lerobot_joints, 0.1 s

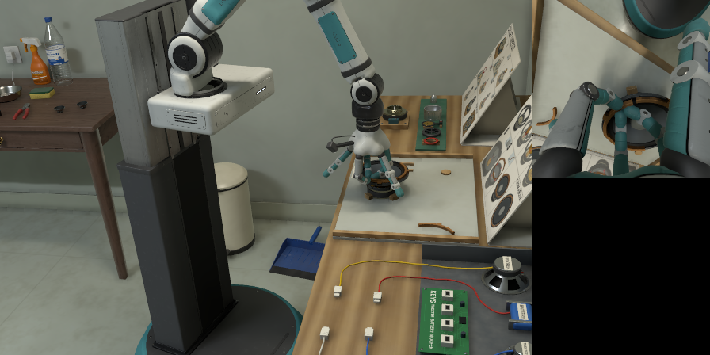R joints -10 37 118 0 25 -72, 505 77 73, 0 0 -100, 14 99 0, 6, tips 0 -10 133, 109 -36 133, 7 9 133, -7 9 133, -106 -34 136. Torso joints 748. Base. Camera 1082 -1312 863, -48 75 -45, 86 50 -9
{"j1.pos": -9.7, "j2.pos": 36.7, "j3.pos": 118.0, "j4.pos": 0.2, "j5.pos": 25.3, "j6.pos": -72.4, "grip.pos": 4, "thumb_x.pos": 0.0, "thumb_y.pos": -10.2, "thumb_z.pos": 132.6, "index_x.pos": 109.2, "index_y.pos": -35.6, "index_z.pos": 132.6, "middle_x.pos": 6.8, "middle_y.pos": 9.2, "middle_z.pos": 132.9, "ring_x.pos": -7.1, "ring_y.pos": 8.7, "ring_z.pos": 132.8, "little_x.pos": -105.7, "little_y.pos": -34.3, "little_z.pos": 135.5, "t1.pos": 747.9, "forward.pos": 0.0, "left.pos": 0.0, "turn_left.pos": 0.0}

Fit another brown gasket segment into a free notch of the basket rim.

{"j1.pos": -9.8, "j2.pos": 36.7, "j3.pos": 118.0, "j4.pos": 0.2, "j5.pos": 25.3, "j6.pos": -72.4, "grip.pos": 2, "thumb_x.pos": 0.0, "thumb_y.pos": -9.2, "thumb_z.pos": 132.0, "index_x.pos": 109.9, "index_y.pos": -36.2, "index_z.pos": 132.0, "middle_x.pos": 5.9, "middle_y.pos": 8.4, "middle_z.pos": 132.2, "ring_x.pos": -6.1, "ring_y.pos": 7.9, "ring_z.pos": 132.2, "little_x.pos": -108.4, "little_y.pos": -35.3, "little_z.pos": 133.5, "t1.pos": 747.9, "forward.pos": -0.1, "left.pos": -0.1, "turn_left.pos": 0.0}
